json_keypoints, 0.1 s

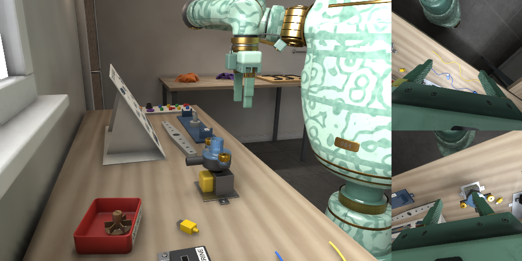R 312 -200 217, -1 0 -100, 45 89 0, 70. L 319 249 286, -1 0 -100, -1 100 0, 110. Base. Camera 847 327 366, -57 -77 -30, -81 59 0
{"right": {"points": [312.5, -199.6, 337.2, 291.4, -240.2, 217.4, 332.1, -159.5, 217.0]}, "left": {"points": [320.8, 249.2, 406.4, 318.9, 314.2, 286.4, 320.0, 184.2, 286.4]}, "base": [0.0, 0.0, 0.000]}

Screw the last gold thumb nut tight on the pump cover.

{"done": true}
